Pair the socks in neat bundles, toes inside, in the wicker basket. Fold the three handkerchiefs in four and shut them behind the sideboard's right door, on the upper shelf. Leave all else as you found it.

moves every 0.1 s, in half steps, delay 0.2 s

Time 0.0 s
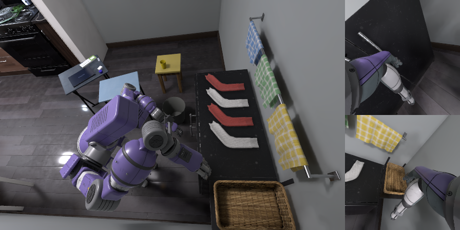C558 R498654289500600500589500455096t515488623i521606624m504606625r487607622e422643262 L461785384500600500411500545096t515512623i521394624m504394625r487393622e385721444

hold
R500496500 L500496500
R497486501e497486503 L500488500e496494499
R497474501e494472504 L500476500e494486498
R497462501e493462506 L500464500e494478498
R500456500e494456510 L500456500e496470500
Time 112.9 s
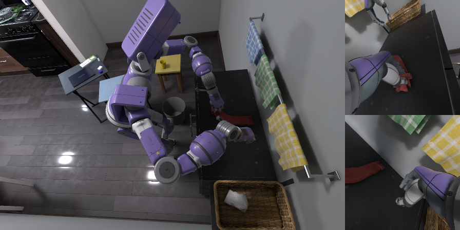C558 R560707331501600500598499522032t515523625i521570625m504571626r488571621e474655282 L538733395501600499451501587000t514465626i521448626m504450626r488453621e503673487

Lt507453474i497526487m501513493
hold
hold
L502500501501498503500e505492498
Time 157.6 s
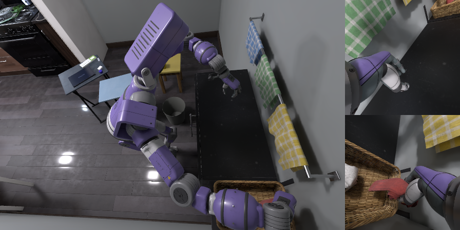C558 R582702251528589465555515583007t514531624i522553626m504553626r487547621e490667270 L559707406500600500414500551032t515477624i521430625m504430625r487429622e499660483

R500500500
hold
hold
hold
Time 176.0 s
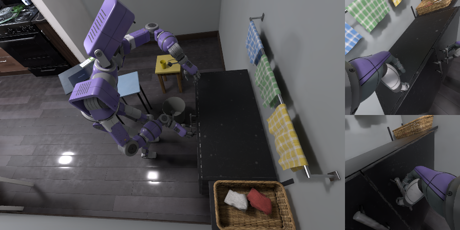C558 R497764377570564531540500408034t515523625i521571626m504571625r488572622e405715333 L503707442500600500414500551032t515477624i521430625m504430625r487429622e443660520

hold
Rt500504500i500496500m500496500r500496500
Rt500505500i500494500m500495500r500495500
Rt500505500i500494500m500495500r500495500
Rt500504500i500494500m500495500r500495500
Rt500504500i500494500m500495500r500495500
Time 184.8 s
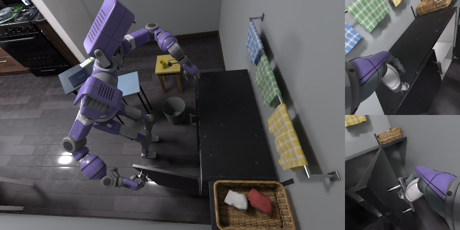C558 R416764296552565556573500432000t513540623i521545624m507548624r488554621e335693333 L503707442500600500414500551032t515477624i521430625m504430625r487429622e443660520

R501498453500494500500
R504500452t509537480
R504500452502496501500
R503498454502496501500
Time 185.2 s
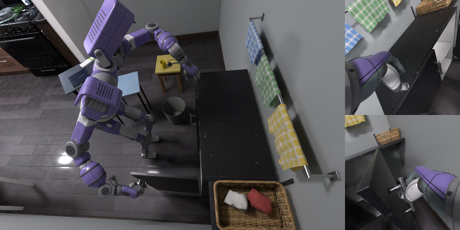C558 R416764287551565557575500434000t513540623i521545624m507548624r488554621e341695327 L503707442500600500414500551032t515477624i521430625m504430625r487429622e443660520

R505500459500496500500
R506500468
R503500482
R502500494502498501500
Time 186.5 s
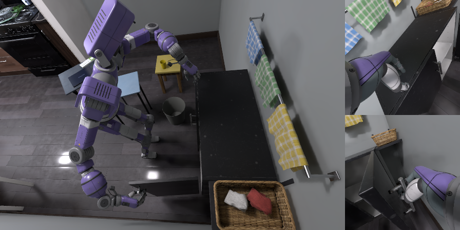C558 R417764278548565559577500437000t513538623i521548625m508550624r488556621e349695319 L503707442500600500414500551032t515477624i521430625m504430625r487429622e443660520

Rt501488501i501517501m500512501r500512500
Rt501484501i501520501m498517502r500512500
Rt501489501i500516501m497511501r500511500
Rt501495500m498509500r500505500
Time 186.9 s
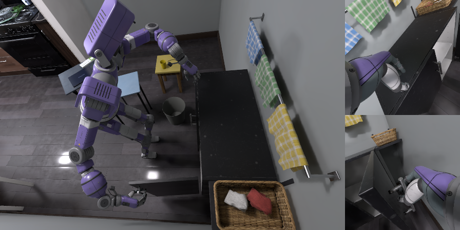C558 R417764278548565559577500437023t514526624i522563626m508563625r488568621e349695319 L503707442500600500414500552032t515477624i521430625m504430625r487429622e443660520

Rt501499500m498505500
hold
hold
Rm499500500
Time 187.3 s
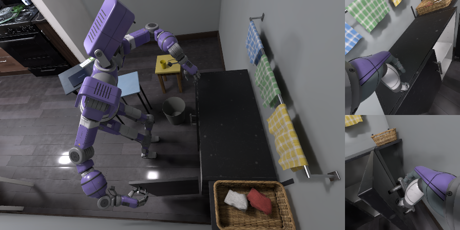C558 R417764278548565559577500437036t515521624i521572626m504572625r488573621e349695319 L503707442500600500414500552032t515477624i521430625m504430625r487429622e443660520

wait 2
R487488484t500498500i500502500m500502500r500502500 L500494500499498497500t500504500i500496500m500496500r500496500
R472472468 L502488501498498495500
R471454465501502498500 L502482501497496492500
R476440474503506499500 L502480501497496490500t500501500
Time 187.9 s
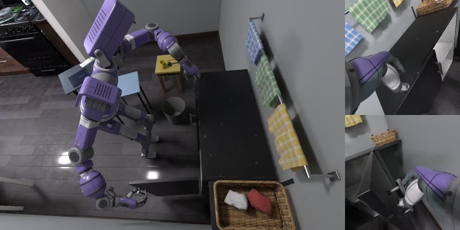C558 R414761274548565559577500437039t515520624i521573626m504574625r488574621e349693317 L503706442502600499414502551038t515480624i521427625m504427625r487426622e443660520

R490424487503514497500e450464513 L504478501498496489500
R505410498504520495500e438460527 L504476501496494488500
R516402504504522495500e440454528 L502478501495494490500
R521398506505522493500 L502478501495496490500
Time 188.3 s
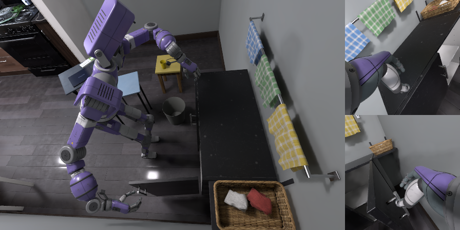C558 R412745271555563555571500430040t515519624i521574626m504574626r488575621e339685319 L504701442510599497413510547040t515481624i521426625m504426625r487425622e441660521

R525402508505520493500e454436512 L504478500496496488500
R531410508505520493500e462428504 L504478500496494488500
R533430509500516494500e478440496 L502478501497494490500
R535448509494510493500e488462498 L504478501497496490500
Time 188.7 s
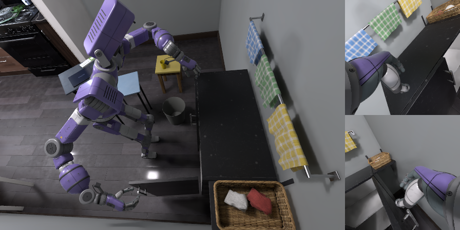C558 R418724272565559548559500419040t515519624i521574626m504574626r488575621e329670321 L505696442519598495412519544040t515481624i521426625m504426625r487425622e440659523

R545460511484502492500e497484497 L504478500496496488500
R555468513475494492500e507506492 L503478499496494488500
R565472515471490493500 L502476501495494490500
R575476516471488493500 L504478501497496490500
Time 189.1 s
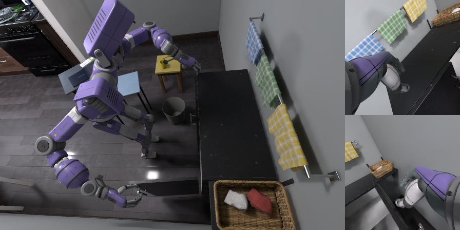C558 R430714275569561539558485420040t515519624i521574626m504574626r488575621e328665320 L506691442528596493412529539040t515481624i521426625m504426625r487425622e439659523

R581480518472488494500 L504478501498496489500
R586482521472490494500 L504478500496494488500
R591482525471490493500 L504478500495494490500
R594482530470490495500 L502478501495496490500
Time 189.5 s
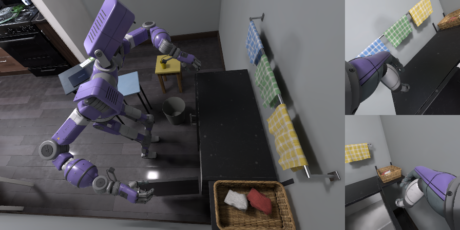C558 R445710278570564532562468428040t515519624i521574626m504574626r488575621e334668314 L507686443536593493414536536040t515481624i521426625m504426625r487425622e438659524

R595482532470490495500 L502478501498496489500
R592484534471488493500 L504480501498494489500
R589484537471488493500 L504480500495494490500
R584482539472490494500 L503478499495496490500
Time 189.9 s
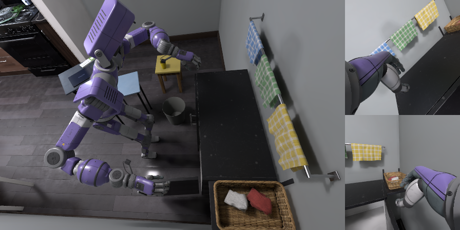C558 R466706285571567523566450443040t515519624i521574626m504574626r488575621e346670304 L508681443543590492416544531040t515481624i521426625m504426625r487425622e438659524

R577480545472490494500e563480458 L503478499496496488500
R569480548472490494500 L504478501498494489500
R559478553472490494500 L504478500497494490500
R550474558474492494500 L504478500495496490500e502494501
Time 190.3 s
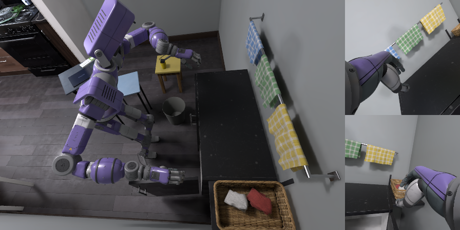C558 R483702295573567515566437460040t515519624i521574626m504574626r488575621e360666296 L509676443551586492418551527040t515481624i521426625m504426625r487425622e438660524

R543470560481494495500 L502480501496496488500
R542468563484496496500 L502480501496494488500
R542466568487496495500e568460479 L504478500495494490500
R543464570487496495500e574458481 L504478500497496490500
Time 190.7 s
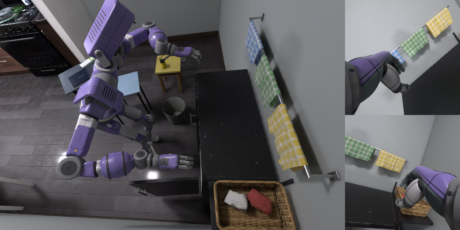C558 R494695310575565507565428475040t515519624i521574626m504574626r488575621e373659290 L510671443559580491423560522040t515481624i521426625m504426625r487425622e438659524

R545458573487496495500e580458488 L504478501498496489500
R543458572487496495500e582458493 L504480501496496488500
R543454572485496494500e588454500 L503478499495494490500
R542458574486498497500e591454508 L503480499495494490500
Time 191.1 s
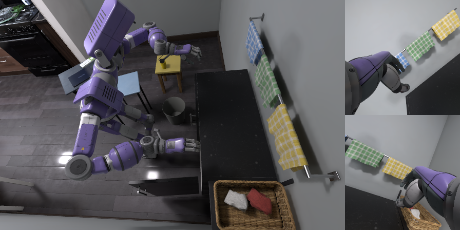C558 R502687323578563504562424483040t515519624i521574626m504574626r488575621e390650288 L511666443565575492427566519040t515481624i521426625m504426625r487425622e439660523

R542456574487498495500 L504478500496496488500
R541454572487496495500 L504478500498496489500
R539452571487496495500 L504478500498494489500
R533456569489498496500e575466529 L504480501495494490500
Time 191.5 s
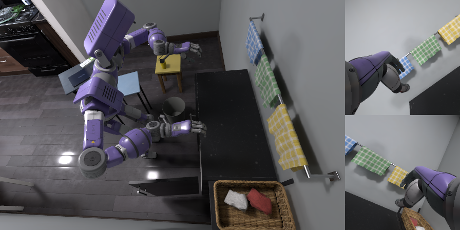C558 R511677339580560499560420493040t515519624i521574626m504574626r488575621e410640291 L512661443572569492432572514040t515481624i521426625m504426625r487425622e440661522

R527456568494498493500 L504480500495496490500
R521454568 L503478499496496488500
R515454572500500496500 L503478499498494489500
R507454576500500494500 L504480501497494490500
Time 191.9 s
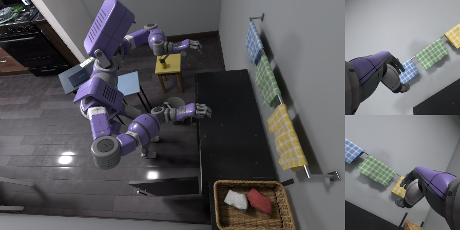C558 R517667355582557497557418498040t515519624i521574626m504574626r488575621e425632298 L513656443578563493438578509040t515481624i521426625m504426625r487425622e441661521

R500454577500500494500 L504480501495496490500
R493452579498500493500 L504478500496496488500
R488450581498500493500 L504478500496494488500
R487452579500500496500 L504480500497494490500
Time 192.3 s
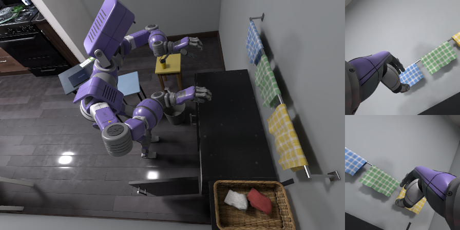C558 R516656374585552497552415498040t515519624i521574626m504574626r488575621e437625308 L515651443583555495445584505040t515481624i521426625m504426625r487425622e443662519

R487460568500500496500 L503484499497496490500
R489472550e527490534 L503488499498498493500
R494484526e514502514 L502494501
R497494507e504504501
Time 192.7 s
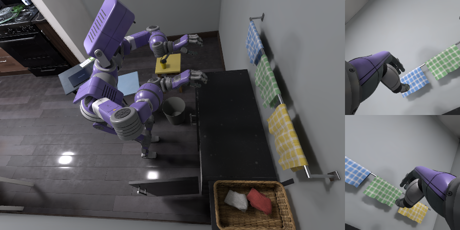C558 R514648387586550497550414498040t515519624i521574626m504574626r488575621e445620318 L515648443586550497450587502040t515481624i521426625m504426625r487425622e445663517

hold
hold
hold
hold
R503500499
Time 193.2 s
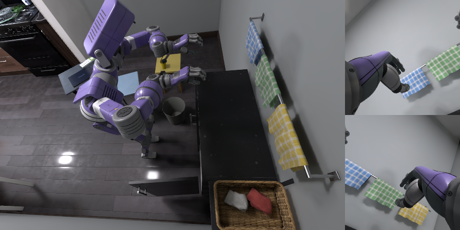C558 R513647387586550497550414498040t515519624i521574626m504574626r488575621e445620319 L515647443587550497450587502040t515481624i521426625m504426625r487425622e445663517

hold
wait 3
R502498494499500497500
R505494487497500497500e491488496
R507490477494502498500e484482492
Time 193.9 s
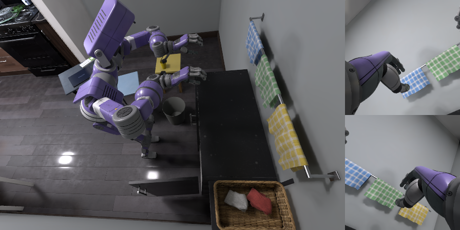C558 R514647386587550496550413498040t515519624i521574626m504574626r488575621e445620318 L515647443586550497450587502040t515481624i521426625m504426625r487425622e444663517

R508484469493504497500e478478489
R508480458491506496500e472476485
R510474446490508494500e465474480
R509472437488508493500e459472480
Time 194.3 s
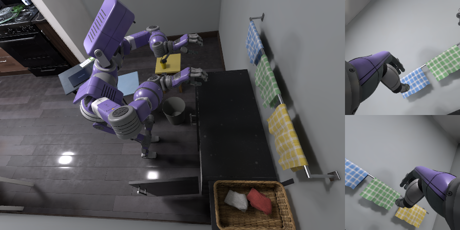C558 R516644379588547491547412502040t515519624i521574626m504574626r488575621e440616316 L515648443586550497450587502040t515481624i521426625m504426625r487425622e444663517

R509470428487510495500e449468476
R506466419487510495500e442472473
R501462410489512496500e436476471
R495462402491514496500e430480471
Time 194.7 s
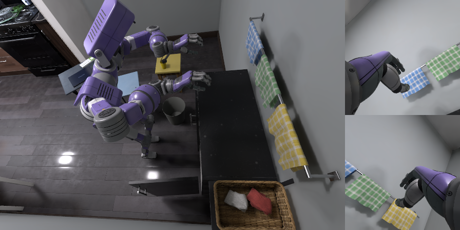C558 R518638366589542483544410506040t515519624i521574626m504574626r488575621e430610310 L515648443586550497450587502040t515481624i521426625m504426625r487425622e444663517

R491466396491514496500e427486472
R485470395493514497500e425494471
R479472393497514497500e424502470
R475480394501512498500e424510470
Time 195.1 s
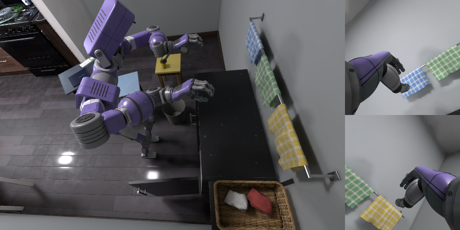C558 R517629341588537470541409509040t515519624i521574626m504574626r488575621e414607303 L515647443587550497450587502040t515481624i521426625m504426625r487425622e444663517

R473488399502510501500e425520471
R473498410506508502500e433528474
R474510419507506503500e440532479
R474518430509504504500
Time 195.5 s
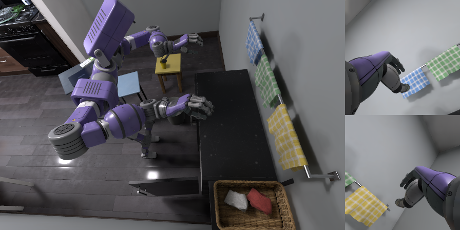C558 R512626321586537465542409505040t515519624i521574626m504574626r488575621e398611296 L515647443586550497450587502040t515481624i521426625m504426625r487425622e444663517

R479524445510500502500
R484528457510496502500e464552482
R491534473511494504500e472554483
R497536486511490504500e482552486
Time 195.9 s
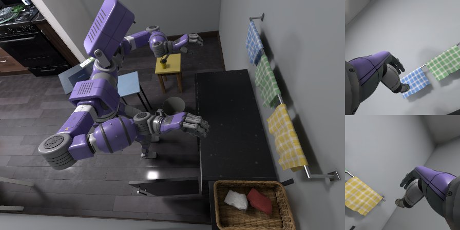C558 R507631307585541467543410499040t515519624i521574626m504574626r488575621e387621292 L515647443587550497450587502040t515481624i521426625m504426625r487425622e444663517

R501536498512488502500e487548489
R505534508509488504500e497546490
R509532516507486503500e503540493
R511528521507486503500e507536494
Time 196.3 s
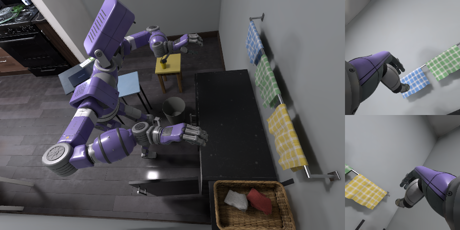C558 R507640306586547478547412495040t515519624i521574626m504574626r488575621e385632289 L515647443586550497450587502040t515481624i521426625m504426625r487425622e445663517

R511524526506486502500e508534495
R511518528504486501500e510526497
R510514525504488501500e510520497 Le500496500
R508514523504490501500e510520497
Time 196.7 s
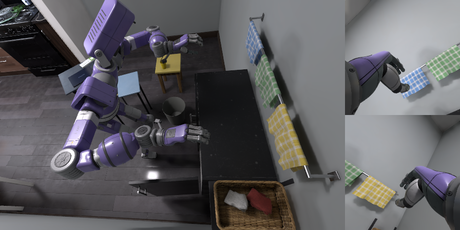C558 R509644311587549489548413496040t515519624i521574626m504574626r488575621e387639288 L515647443587550497450587502040t515481624i521426625m504426625r487425622e445663517

R506508517502492501500
R506510513501494503500
R502502507500496500500
hold
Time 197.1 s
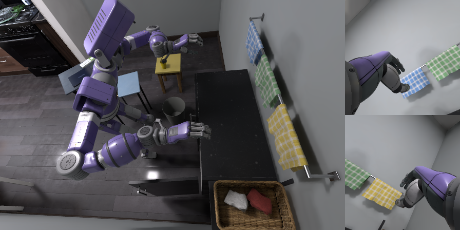C558 R511647315587550496550413498040t515519624i521574626m504574626r488575621e388642288 L515648443586550497450586502040t515481624i521426625m504426625r487425622e444663517

R500500500
hold
hold
hold
hold
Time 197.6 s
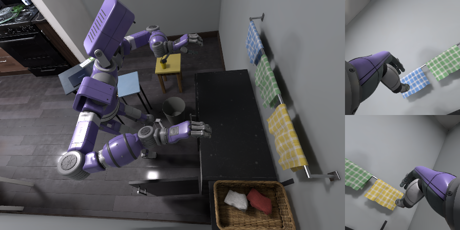C558 R511647316587550497550413498040t515519624i521574626m504574626r488575621e388642288 L515647443586550497450587502040t515481624i521426625m504426625r487425622e444663517

Re501508498
hold
hold
Re500508500 Le498498499
hold
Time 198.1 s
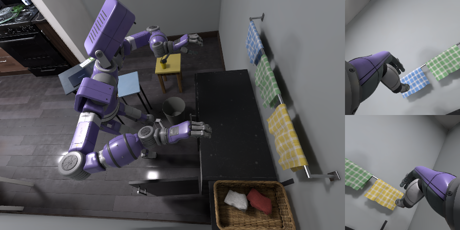C558 R511647316587550497550413498040t515519624i521574626m504574626r488575621e388643288 L515647443586550497450587502040t515481624i521426625m504426625r487425622e445663517

hold
hold
Re501504498
Re500512500 Le498498499
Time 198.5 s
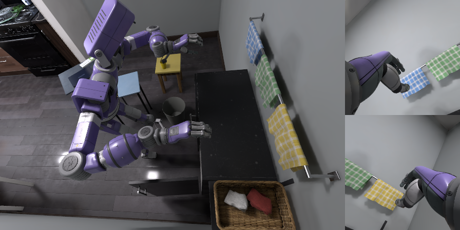C558 R511647316587550497550413498040t515519624i521574626m504574626r488575621e388644288 L515647443586550497450587502040t515481624i521426625m504426625r487425622e445663517

hold
hold
hold
Re497506501
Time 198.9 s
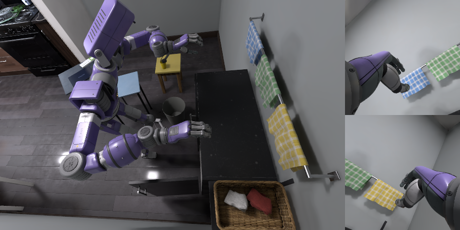C558 R511647316587550497550413498040t515519624i521574626m504574626r488575621e388646288 L515648443586550497450587502040t515481624i521426625m504426625r487425622e444663517

Le500498500
Re497502501
R500498500e499502502
Re500504500
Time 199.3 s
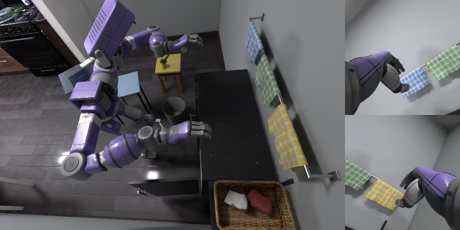C558 R511647316587549497549413498040t515519624i521574626m504574626r488575621e388646288 L515647443587550497450587502040t515481624i521426625m504426625r487425622e445663517

Re497500501
Re499500502
Re499500502
Re500516500 Le498500499
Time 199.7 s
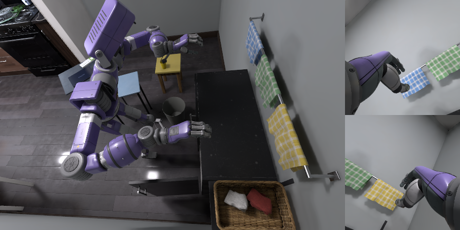C558 R511647316587550497550413498040t515519624i521574626m504574626r488575621e388646288 L515647443587550497450587502040t515481624i521426625m504426625r487425622e445663517

hold
B501499500
B506497500
L501500498 B516491500
